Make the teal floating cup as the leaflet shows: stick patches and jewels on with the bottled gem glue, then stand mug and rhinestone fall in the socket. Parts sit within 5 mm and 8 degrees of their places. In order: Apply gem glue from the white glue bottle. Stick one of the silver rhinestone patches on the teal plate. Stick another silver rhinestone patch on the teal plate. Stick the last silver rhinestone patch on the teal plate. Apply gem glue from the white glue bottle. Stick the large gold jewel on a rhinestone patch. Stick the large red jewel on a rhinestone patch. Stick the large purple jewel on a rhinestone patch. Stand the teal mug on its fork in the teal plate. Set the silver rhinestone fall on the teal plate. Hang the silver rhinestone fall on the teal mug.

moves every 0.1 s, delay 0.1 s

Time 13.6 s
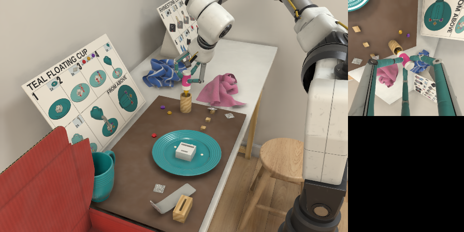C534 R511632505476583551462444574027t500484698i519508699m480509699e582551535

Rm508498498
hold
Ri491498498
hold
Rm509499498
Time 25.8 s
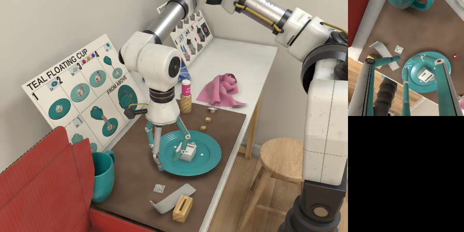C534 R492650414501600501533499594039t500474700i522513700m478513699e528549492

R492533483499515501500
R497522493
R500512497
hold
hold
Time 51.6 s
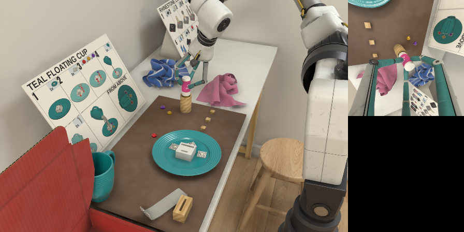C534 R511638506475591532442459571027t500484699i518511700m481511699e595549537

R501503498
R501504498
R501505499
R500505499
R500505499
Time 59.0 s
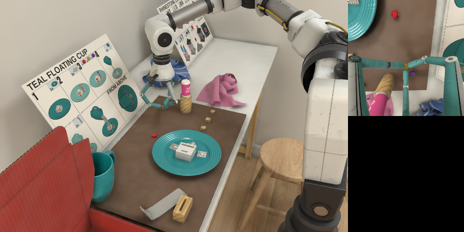C534 R488663496500600500442500581011t500489666i511506667m489506667e566564534

R521484425500497500500i495498497m506499497
R535491424500497500500
R547497428500497500500e490485488
R554502433500497500500t500501500e491488490
R555508444500497499500e492491492
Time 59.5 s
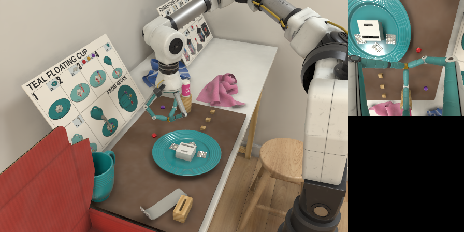C534 R495658470500600500439500579011t500489666i511506667m489507667e557558527

R551512455499497499500e492497493
R537519471
R522523483
R510519492
hold
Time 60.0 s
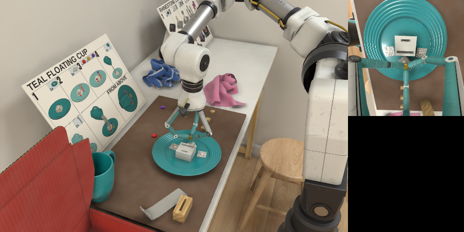C534 R513665453500600500436500577011t500489667i511506667m489507667e553556524

Ri494498497
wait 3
R500499499
hold
hold
R500504499
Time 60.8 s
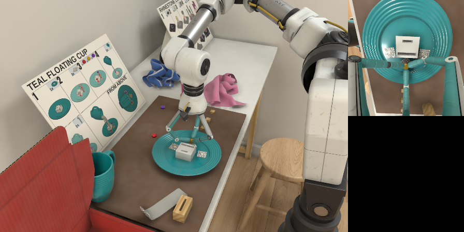C534 R513667453501600500436501577011t500489667i511506667m489507667e552558524

R499508499
R499510499
R500508499
R500505499
Ri496499498m504498498
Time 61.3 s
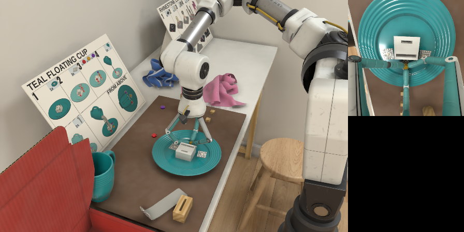C534 R513670453501600499436501577011t500489667i511506667m489507667e551559524

Rt500501500i498500499m501499499
Rt500499500i501500500m499500500
Rt500498500i501501500m499501500
Rt500498500i503501500m498501500
Rt500497500i503502500m497502500
R501499499t500496500i503502500
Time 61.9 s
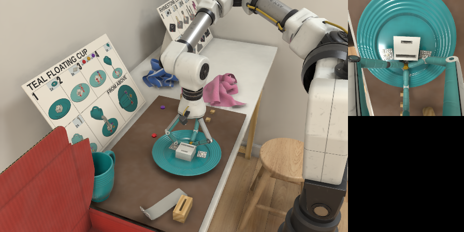C534 R513670453500600500436501577014t500487667i512507667m488507667e551560524

hold
hold
Rt500499501m499500501
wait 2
R499487500500502500500
R495476501500505500500t500498500i502501501m498501500
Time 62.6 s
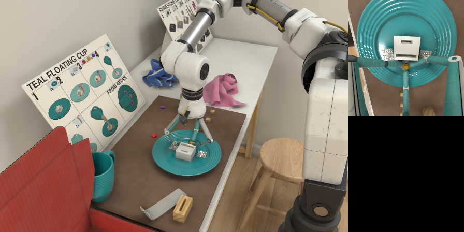C534 R513670453501600500436501577022t500483668i515509667m485509668e551560524

R485471506501515500500e509485501
R473475511501526500500e505488499
R461482516501535500500e501491498
R455487520500540500500e497495495
R452493521500542501500e494499495
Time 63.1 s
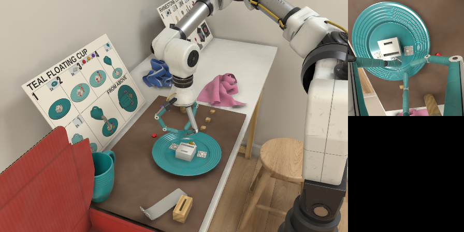C534 R504661457501600500461500592026t500481668i516510668m483510668e553555523

R451497522501542501500
R453503520501541501500
R457508519501538501500
R470517513501528501500
R482523508501517501500
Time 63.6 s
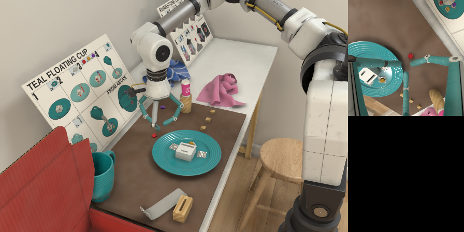C534 R485662466501600500516500599026t500481668i516510668m483510668e548556520

R492519503
R498511500
hold
hold
R501500499500500500500
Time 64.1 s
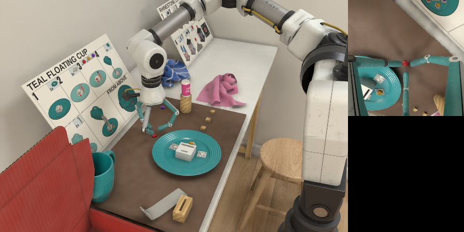C534 R482668468500600501526499596026t500481668i516510668m483510668e545559519

R500499499
hold
hold
hold
R501505498
R501510498
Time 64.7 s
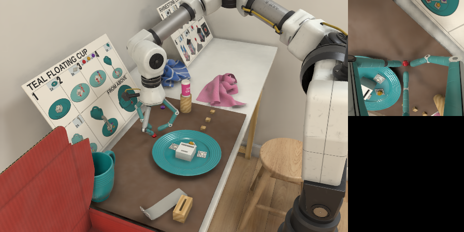C534 R482668468500600501526499596026t500481668i516510668m483510668e545560519

R501513498499500500500
R501511499
R501507499
hold
hold
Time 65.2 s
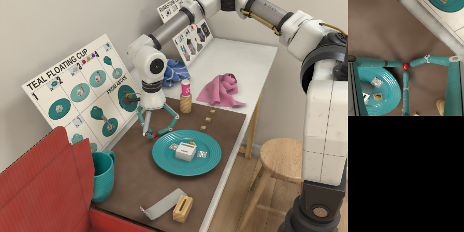C534 R482672467500600500526500596026t500481668i516510668m483510668e544562519

hold
Rt500505500i495497500m505497500
hold
Rt500505500i495497500m505497500
Rt500505500i495497500m505497500
Rt500505500i495497500m505497500
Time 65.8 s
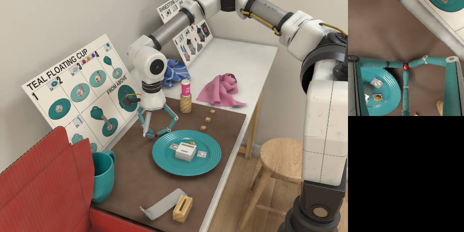C534 R482672467500600500526500596015t500486668i512507668m488507668e544562519

Rt500501499i498499499m501499499
Rt500502497i495498496m504498496
Rt500503497i494497496m506497496
Ri495498497
hold
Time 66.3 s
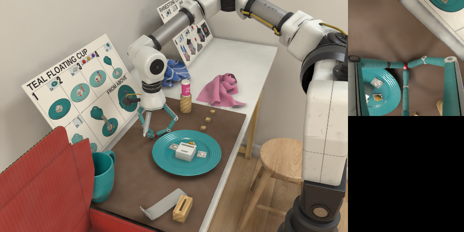C534 R482672467500600500526500596011t500488667i510506668m489506667e544562519

Rm505498497
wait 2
R501496499
R501492499e502493499
R502482498e505489500
R506473495501502500500
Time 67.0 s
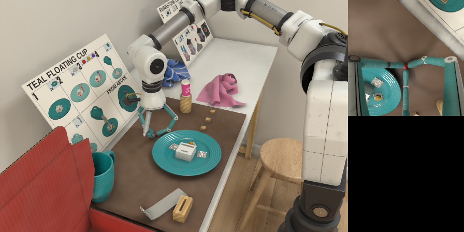C534 R482672467500600500526500596011t500488666i510506668m489506667e544562519

R519465486500506500500
R535462477500511500500
R551466466500514500500
R561474459500515500500e516470497
R567487455500516499500
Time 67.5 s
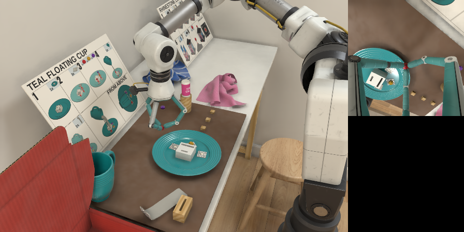C534 R491660461500600500536500593011t500488666i510506668m489506667e549552520

R569498455500516499500
R563509459500515499500
R553518466500513499500t500502500i494498497m506497497e489491486
R535524477500509499500
R519526488
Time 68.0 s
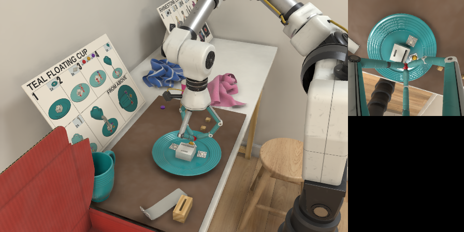C534 R516659445499600500554500584011t500488667i510506668m489506667e550544515

R508520495
hold
hold
hold
hold
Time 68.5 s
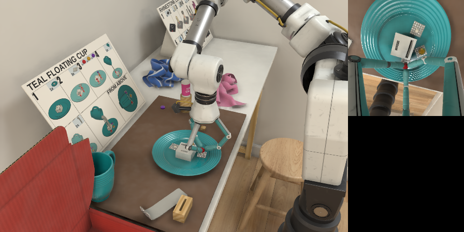C534 R521666442500600500558500582011t500488667i510506668m489506667e546545512

hold
hold
R500504499
R500509499
R500511499
R500509499
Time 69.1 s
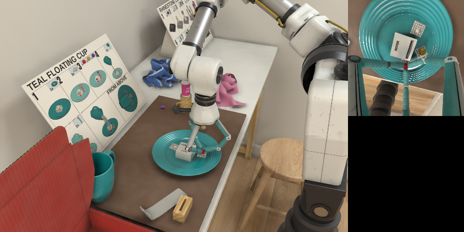C534 R521668442500600500558500582011t500488667i510506668m489506667e545546512

R500505498
Rt500502499i496499498m504498498
Rt500501500i498500500m501499500
Rt500499500i501500500m499500500
Rt500498500m499500500
Rt500497500i502501500m498501500
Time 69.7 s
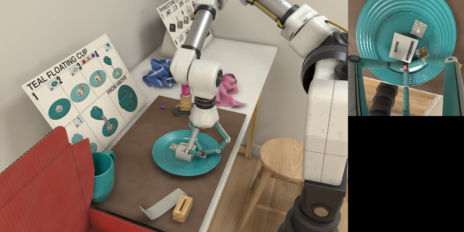C534 R521670442500600500558500582012t500488667i510506667m489507667e544547511

Rt500497500i503501500m497502500
Rt500496500i504502500m496502500
Rm498501500
hold
hold
R498487501
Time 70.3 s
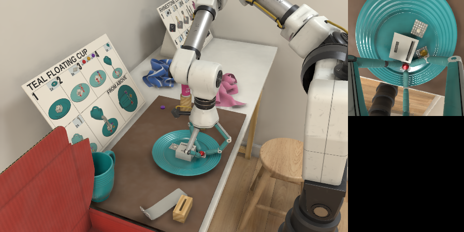C534 R521670442500600500558500582022t500482667i515508667m485509667e543548511

R493474504500499500500t500499500i502501500m498501500
R479461512500498500500e523488513
R464456521500496500500e526489517
R451454530500494500500
R444453537500494500500
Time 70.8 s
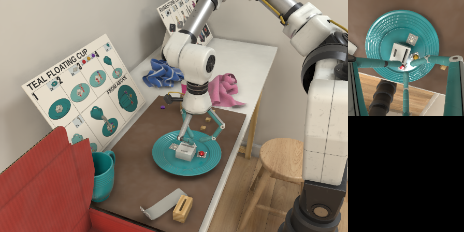C534 R513659446500600500555500583025t500481667i517509668m483510667e549544514

R442456542500493500500
R441459546500493500500e511504511
R442465551500493500500
R443470555500493501500
R445477559501493501500
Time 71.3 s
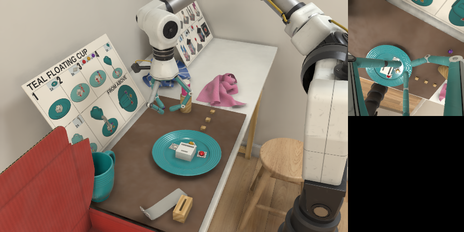C534 R490643465501600499547500588025t500481667i517509668m483510667e555545520

R448484564501493501500e494513503
R452493568501493501500
R459503572501493501500
R473517573501493501500
R489530570501493501500
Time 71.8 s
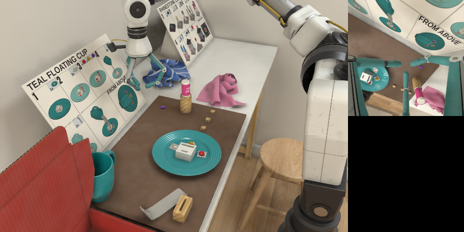C534 R470639492500600499538501592025t500481667i517509668m483510667e553551522

R513542558501494501500
R533549543501494501500e530523528
R549550523501494500500e538521529
R555546507501494500500e541525529
R544541498500495500500
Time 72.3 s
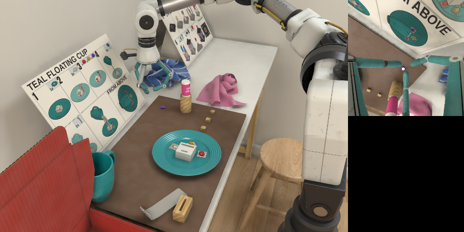C534 R478657511500600500530500595025t500481667i517509668m483510667e561561531

R529534496
R514523497
hold
hold
hold
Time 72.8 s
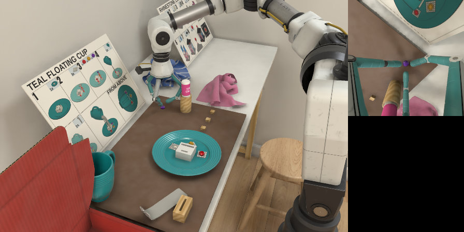C534 R488668511500600500527500596025t500481667i517509668m483510667e569568536

hold
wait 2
R501504498
R501509498501499500500
R501512499
R501511499
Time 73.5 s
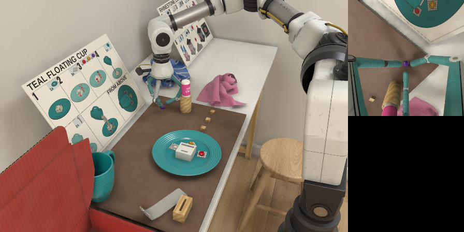C534 R488669511500600500527500596025t500481667i517509668m483510667e569568537

hold
hold
hold
Rt500502500i497499500m502499500
Rt500504500i496498500m504498500
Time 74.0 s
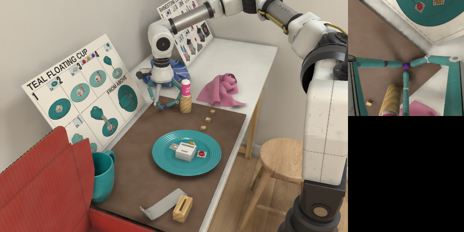C534 R488672511500600500526500597025t500481667i517509668m483510667e568570537

Rt500504500i496498500m504498500
Rt500504500i496497500m504498500
Rt500504500i496497500m504497500
Rt500504500i496497500m504497500
Rt500501501i499500500m501500500
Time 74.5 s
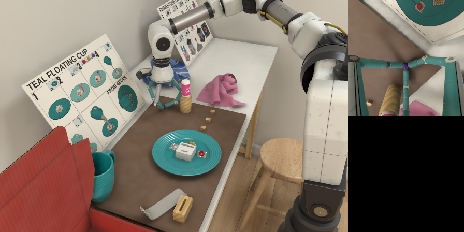C534 R488672511500600500526500597013t500487667i511506668m489507668e568570537

Rt500501499i497499498m503499498
Rt500503497i494497496m505497496
hold
hold
Ri495498497m506498497
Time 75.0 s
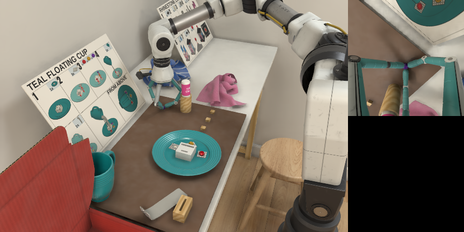C534 R488672511500600500526500597011t500488666i510505667m489506667e568570537

Rt500503499
hold
hold
R500496499
R500492499
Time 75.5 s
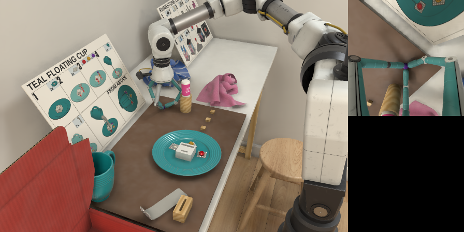C534 R488672511500600500526500597011t500489666i511506667m489506668e568570537

R496485498
R490478496
R476473487500499500500
R466472474
R468474453500498500500e463488477
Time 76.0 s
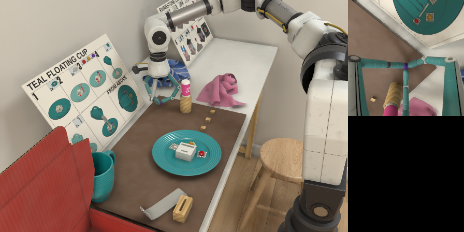C534 R484666509500600500526500597011t500489666i511506668m489506668e567568535

R479478436501497500500e465484475
R496482424
R510487420500497500500
R521492421
R530495423499497500500e485488485
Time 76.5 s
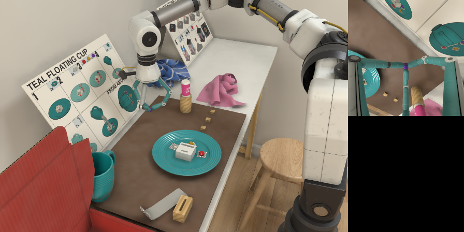C534 R478658483500600501522499598011t500489666i511506668m489506668e553561526

R539500426500497500500e486488485
R545504431500497500500e488489486
R546508442e490494489
R543513455499498500500e493498493
R531519471t500502500i494498497m506499497e493504495
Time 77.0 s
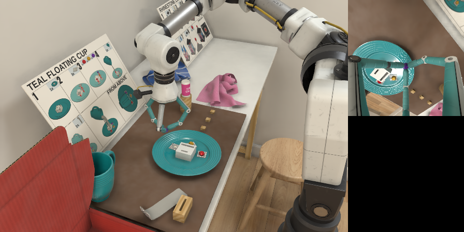C534 R492659458500600501519499598011t500489666i511506668m489506667e547556520

R518522484
R508517493
hold
hold
hold
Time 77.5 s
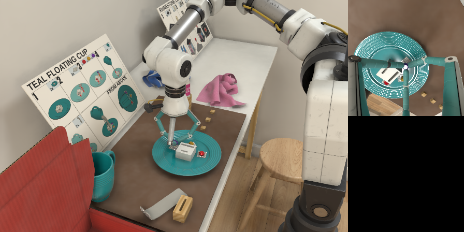C534 R500666451500600500518500598011t500489667i511506668m489507667e545557518

hold
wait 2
R500504498
R500508498
R500510498
R500509499
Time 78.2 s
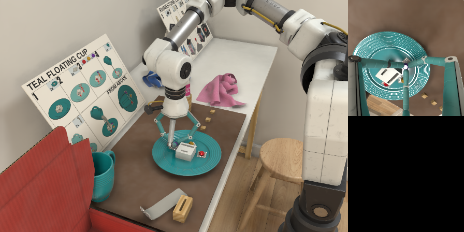C534 R500668450500600500518500598011t500489667i511506668m489507667e544558518

hold
Rt500501499i495499498m505498498
Ri498500499m502499499
Rt500499500i501500500m499500500
Rt500498500i501501500m499501500
Rt500498500i502501500m498501500
Rt500497500i503502500m497502500
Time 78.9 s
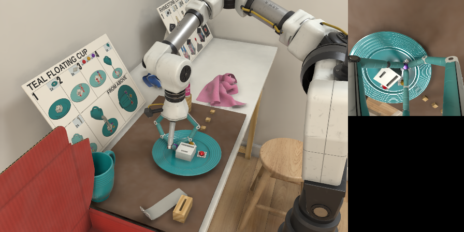C534 R500670450500600500518500598013t500488667i511506667m489507667e544560518

Rt500496501i503502500m497502500
Ri503501500m498501500
hold
hold
R500489498i500501500
R498477497500498501500
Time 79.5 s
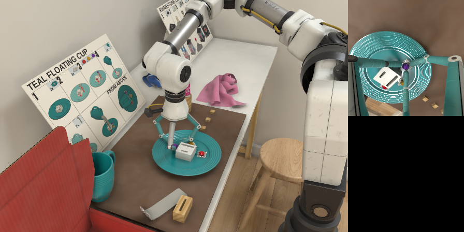C534 R500670450500600500518500598022t500483668i515508668m485509668e544560518

R491467490498492504500
R482462481495486507500
R472463473493480510500e503493499
R467466468493478511500
R469475470493480510500
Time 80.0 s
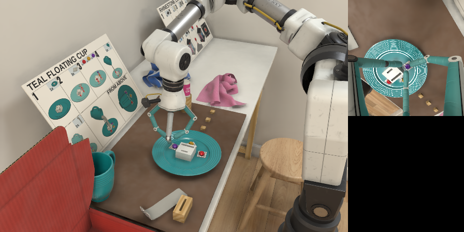C534 R494659446494600496505505600022t500483668i515509668m485509668e546556518

R474484475495484508500
R484492484496490505500
R491495491
hold
hold
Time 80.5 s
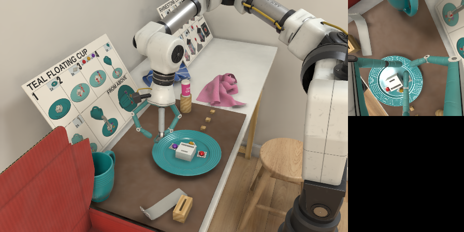C534 R484652437486598487484511598022t500483668i515509668m485509668e543557516

hold
Rt500499501m499500501
Rt500490510i507504510m492504510
Rt500466526i528516526m472516526
Rt500441529i551530530m449530530
Rt500442518i555532518m445532518
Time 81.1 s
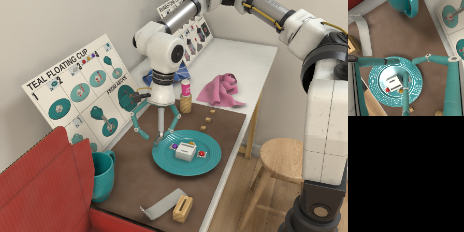C534 R484652436485598486484511598051t500467683i527516682m473516682e543557516

Rt500467505m465520504
Rt500483499i515508499m485508499
hold
hold
R494488494498494503500t500503500i498499500m503499500
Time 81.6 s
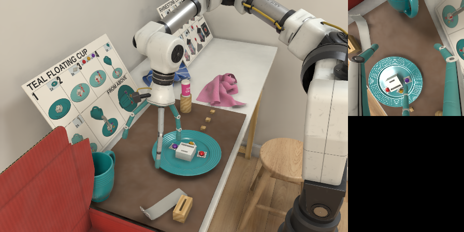C534 R484652436485598486484511598175t500404700i583548700m416548700e543557516

R487477488496487507500t500509500i493496500m508496500
R476464480493479511500t500512500i490494500m510495500
R467457473491474514500t500511500i491495500m509495500
R459453468490470515500t500511500i491495500m509495500
R455454465489468516500t500511500i491495500m509495500e489519497
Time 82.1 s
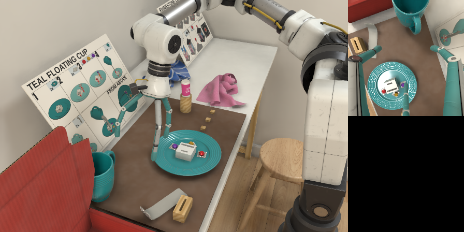C534 R477643431480595477464515592154t500417700i573542700m427542700e544558518

R451459462489468517500t500511499i491495499m508495499
R449466461489468517500t500509500i491495500m508495500
R452485462490471516500i496498500m503498500
R458504466491475514500i496498500m504498500
R470519474493483510500t500504500i496498500m504498500
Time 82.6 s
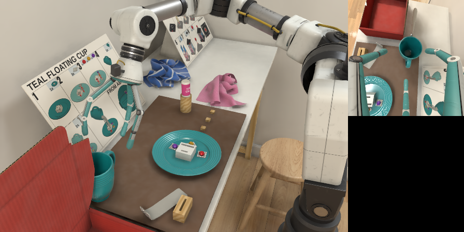C534 R459628417475586456429515568125t500433699i560535700m440535700e536568513

R483525482t500508500i491495500m509495500
R493520489498496503500t500501500i499499500m501499500
R498511494t500496500i503501500
hold
Ri502501500
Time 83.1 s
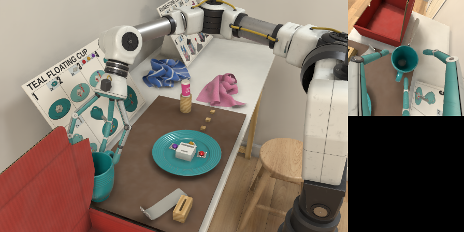C534 R450634408476580445415511552115t500436700i555532700m445532700e531579509

hold
hold
hold
R500508497
R499517494
R498525492
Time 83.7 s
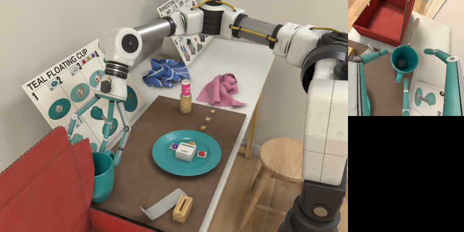C534 R449636407476580445415511552118t500434700i557533700m444533700e531580509

R498527491500501501500t500502500i498499500m502499500e495512495
R498526491t500504500i496498500m504498500
R498523491t500505500i496498500
R498516493t500505500i496498500m504498500
R499509496t500501500i498499500m501499500
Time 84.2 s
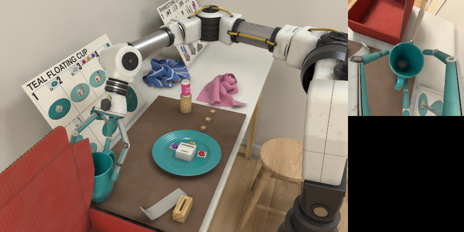C534 R448646404475580445416510553110t500439700i553531700m447531700e529584508

Rt500511500i486492500m514492500
Rt500502500i498499500m502499500
Rt500504500m500500499
Rt500511499i485491499m514491499
Rt500531496i461477493m538478493
Rt500546490i443467482m557467482
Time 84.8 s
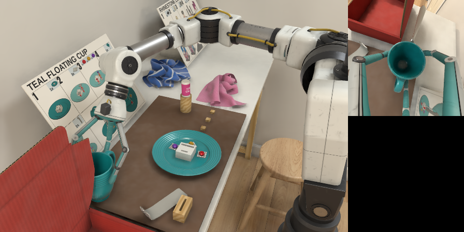C534 R448648404475580445416510553097t500446700i548528700m453527699e528586507

Rt500548489i442465480m559465480
hold
Ri445463480
hold
Ri445463481
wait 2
R500490498
